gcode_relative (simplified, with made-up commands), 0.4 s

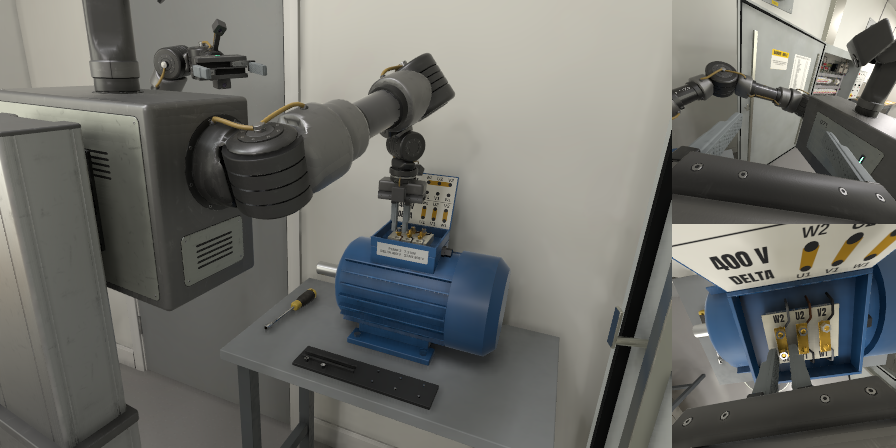R 648 -213 304, 0 0 -100, 16 -99 0, 15. L 370 60 673, -46 -89 -7, -88 46 -6, 110. Base. Camera -394 -632 701, 81 47 -33, 51 -86 2

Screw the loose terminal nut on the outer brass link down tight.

T1 G91 G1 X-0.6 Y0.3 Z0.5 A0.0 B-0.1 C25.7 S8.4
